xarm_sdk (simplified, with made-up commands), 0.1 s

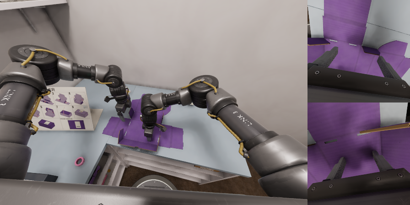R 426 41 15, 0 0 -100, -99 14 0, 75. L 525 206 107, 3 0 -100, 99 -14 3, 110. Base. Head 3 48. Camera 124 4 659, 67 3 -74, 5 -100 0
right.set_servo_cartesian([425.7, 41.2, 14.7, -180.0, 0.1, -97.9])
right.set_gripper_position(581)
left.set_servo_cartesian([525.4, 205.9, 107.3, 178.3, 0.1, 81.9])
left.set_gripper_position(850)
base.move(0.0, 0.0, 0.0)
head.move(3.0, 48.0)

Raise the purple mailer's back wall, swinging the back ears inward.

right.set_servo_cartesian([425.1, 40.0, -0.3, -180.3, 0.0, -97.9])
right.set_gripper_position(585)
left.set_servo_cartesian([561.2, 201.7, 85.2, 180.4, -0.1, 81.9])
base.move(-0.1, 0.0, 0.0)
